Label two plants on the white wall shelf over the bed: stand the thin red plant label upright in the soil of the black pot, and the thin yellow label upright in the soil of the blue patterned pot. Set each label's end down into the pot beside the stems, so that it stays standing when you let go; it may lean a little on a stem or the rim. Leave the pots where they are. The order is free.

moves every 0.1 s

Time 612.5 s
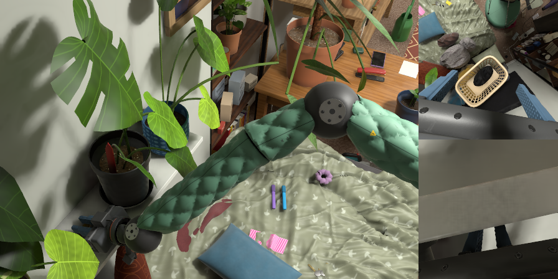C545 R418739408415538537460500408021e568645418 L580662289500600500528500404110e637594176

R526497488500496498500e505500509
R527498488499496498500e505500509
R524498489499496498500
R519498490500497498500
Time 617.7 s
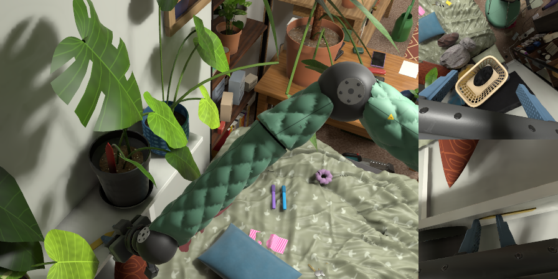C545 R438739401435560547442500419029e572634418 L580662289500600500528500404110e637595176

R496497484499486499500
R497497486499487499500
R499497491500491499500
hold
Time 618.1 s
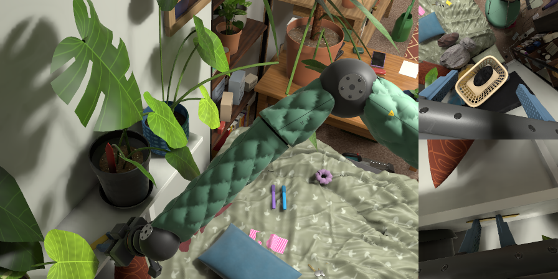C545 R436739396429562535456500410029e573634420 L580662289500600500528500404110e637594176

hold
hold
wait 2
R501497499
R501497499
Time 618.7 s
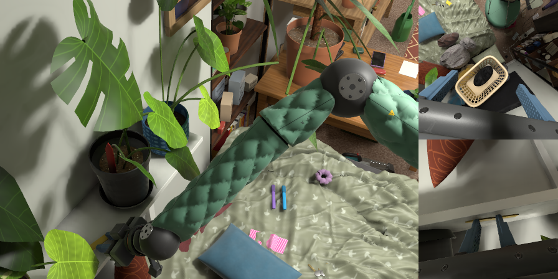C545 R436739396429562534457500410029e573634420 L580662289500600500528500404110e637595176

hold
hold
R502495499500500500507
R502492499500499500516
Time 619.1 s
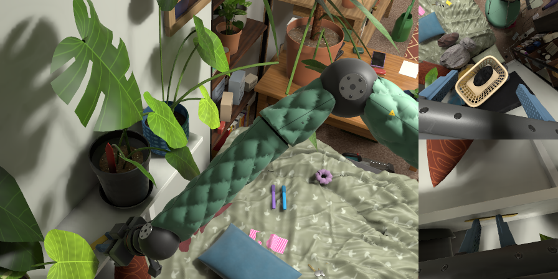C545 R436738396429562534457500410029e573634420 L580662289500600500528500404110e637594176

R499492499500495501500
R496494500500490502500
R494496501501486502500
R493497502501484503500
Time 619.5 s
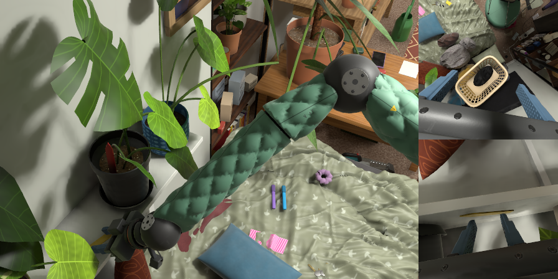C545 R433737396423560523471500404045e576634424 L580662289500600500528500404110e637594176

R493499501500484503500
R494501500500485502500
R497502499500491502500
R500502498
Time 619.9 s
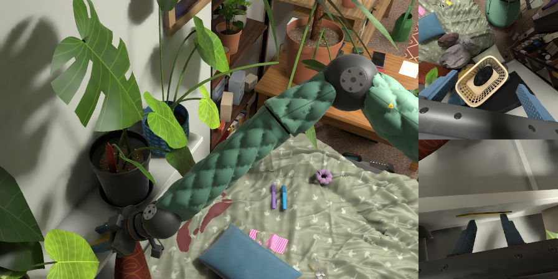C545 R430738396419557510488500401045e577638429 L580662289500600500528500404110e637595176

R502502498
R502500499500500500500
hold
hold
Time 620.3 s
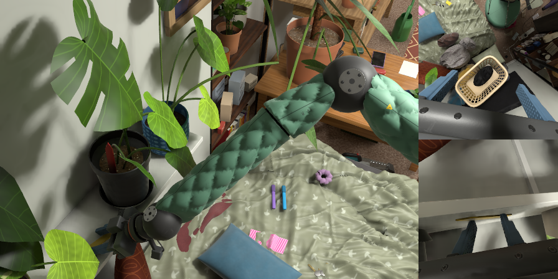C545 R430739396419557510488500401045e577639430 L580662289500600500528500404110e637595176

hold
R504498502500504500496
R506498504500508499492
R507498504500511499500e488503484
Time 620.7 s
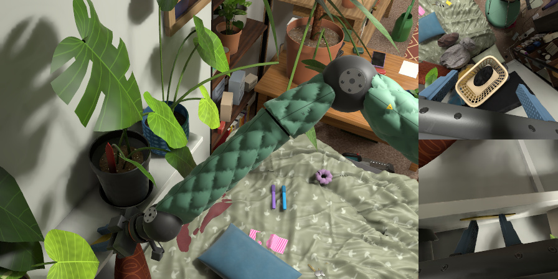C545 R431739398420558515481500402037e577638429 L580662289500600500528500404110e637595176

R507497505500512499495e488502483
R508498506500513498500e487502482
R508498507500514498497
R509498508500515499500
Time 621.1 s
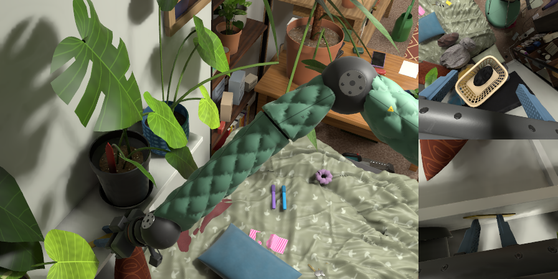C545 R434739400426560530463500407032e575636425 L580662289500600500528500404110e637594176

R509499509500515499500
R510499509500515499500
R510498508499516498497
R510498508499516498500
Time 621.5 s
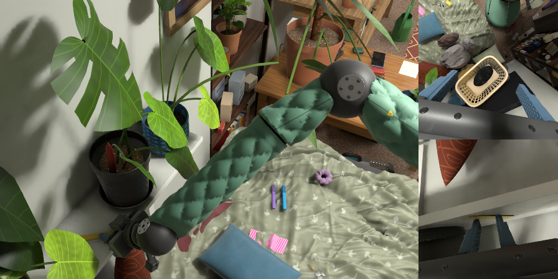C545 R437739404435562545443500418029e573635421 L580662289500600500528500404110e637594176

R510498508500516499500
R510498509500516499500
R510498508499515499500
R507498505499510499500
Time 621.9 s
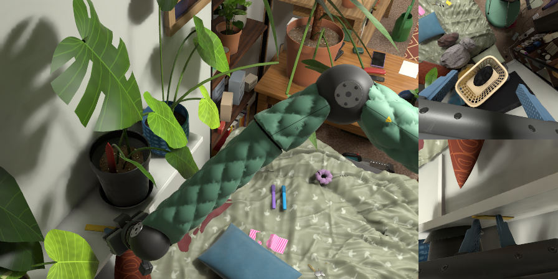C545 R440739407447563557427500432028e571635417 L580662289500600500528500404110e637594176

R504497502500504500500
hold
hold
hold
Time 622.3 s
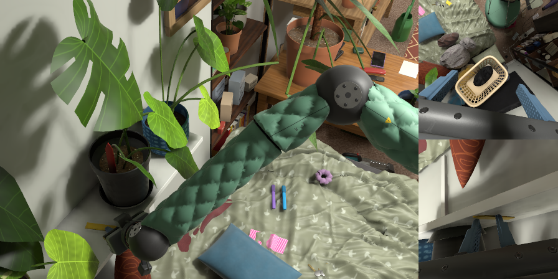C545 R441739408448563557426500433029e571635416 L580662289500600500528500404110e637594176

hold
hold
hold
R501497496501497500500e494512497
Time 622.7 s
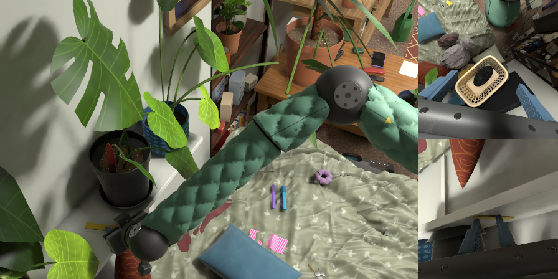C545 R441739408448563557426500433029e570635416 L580662289500600500528500404110e637594176

R500497494501493501500e496510499
R499497491500489501500
R498497489500486501500
R498498486501485500500
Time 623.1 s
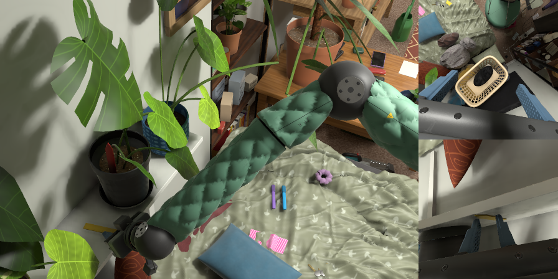C545 R439739404438562548438500421029e572634419 L580662289500600500528500404110e637595176

R497498485501484500500
R497498486500486501500
R498498490500488501500
hold
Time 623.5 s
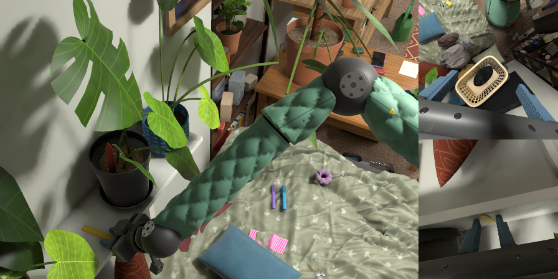C545 R437739399430561537454500411029e574634422 L580662289500600500528500404110e637595176

hold
hold
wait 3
R503498500
hold
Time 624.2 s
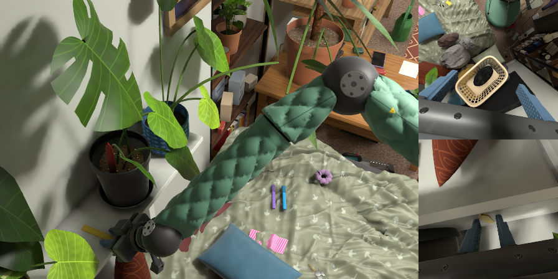C545 R438739399430561536454500411029e575634422 L580662289500600500528500404110e637595176

hold
hold
R502496499
R502494499500500501500
R503495499503500505500
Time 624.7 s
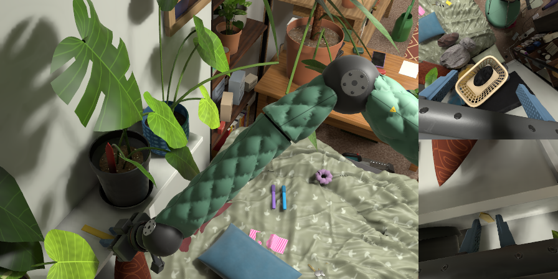C545 R438738399429561536454500411029e575634423 L580662289500600500528500404110e637595176

R504497500505500510500
R504498499506500513500
R503498499506500513500
R503497498507500513500
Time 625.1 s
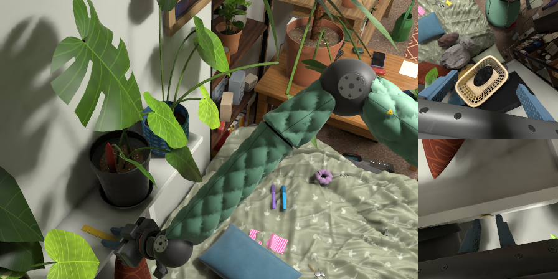C545 R438738399420544541454500411029e574636424 L580662289500600500528500404110e637595176

R504497498507500513500e489519495
R504498498507500513500
R503498499506499513500
R503499498504499509500
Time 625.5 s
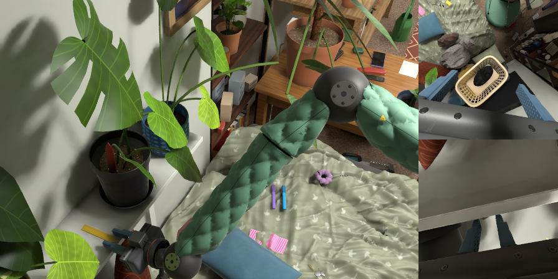C545 R439738399414526544455500411029e573641424 L580662289500600500528500404110e637595176

R503499499
hold
R503499500
R502499500500500500495
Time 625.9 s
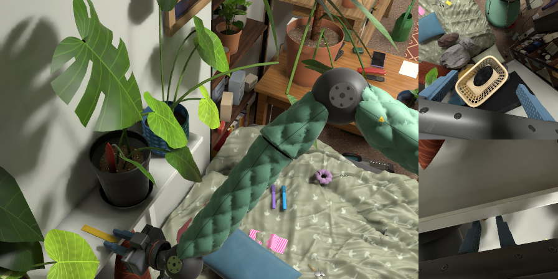C545 R440739399413524544455500411029e572642424 L580662289500600500528500404110e637595176

hold
R501498499500500500495
hold
R502498499500500500495
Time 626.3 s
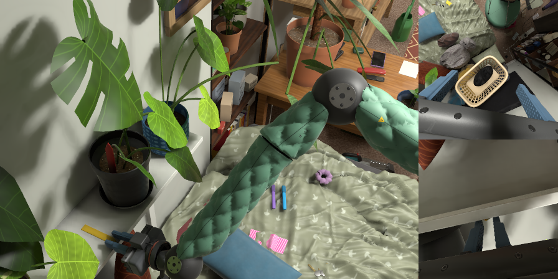C545 R440739399413524544455500411018e572642424 L580662289500600500528500404110e637595176

hold
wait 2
R503493499500501500495
R504487498499501500500
R505478496498502500500
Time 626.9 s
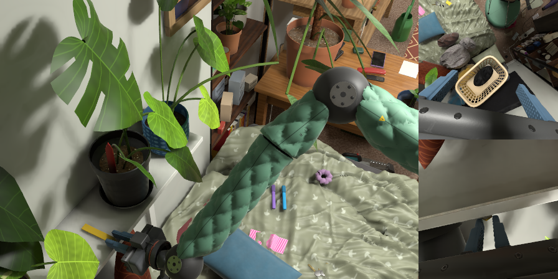C545 R440737398414525544454499411018e573641424 L580662289500600500528500404110e637595176

R507470495497503501500
R509464494496504503500
R510459493495504504500e504490500
R510453492494506504500e505490501
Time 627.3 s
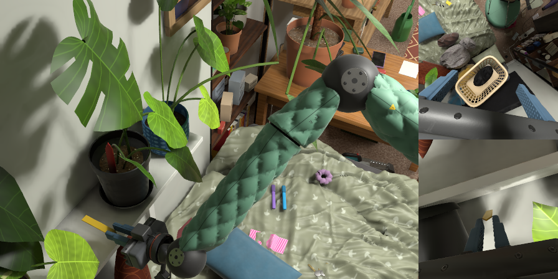C545 R443724396415525547450493414018e577635426 L580662289500600500528500404110e637595176

R511449491493507505500
R513444489492508506500
R515440488491509506500
R517438486489510507500e507484497
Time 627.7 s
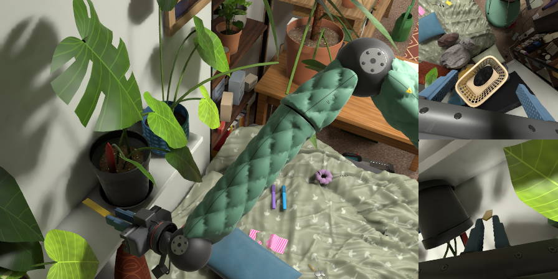C545 R447702392419524553442479421018e583626429 L580662289500600500528500404110e637595176

R520438485487511507500e506487497
R524444484482515507500e504489496
R528450483476518506500e502491495
R530469484472520505500e498499497
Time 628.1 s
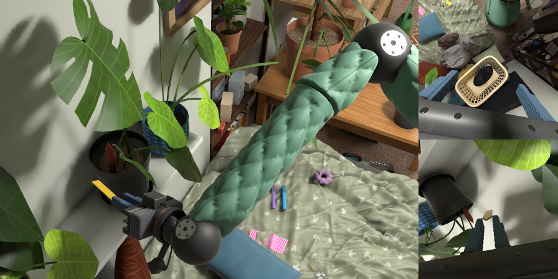C545 R457680385428532561432455443018e588620430 L580662289500600500528500404110e637595176

R531486486469521503500
R532500490468523502500
R532507494469525502500
R532511499470526502500e495517508
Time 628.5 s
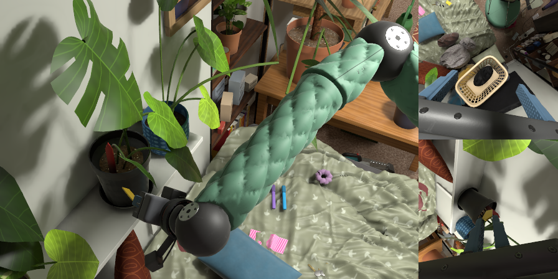C545 R469678381446557562423436491018e590622434 L580662289500600500528500404110e636595176

R532512502471527503500e498520513
R534513508472529503500e501521516
R534511512474530503500e504520517
R533507517476532504500e507520520
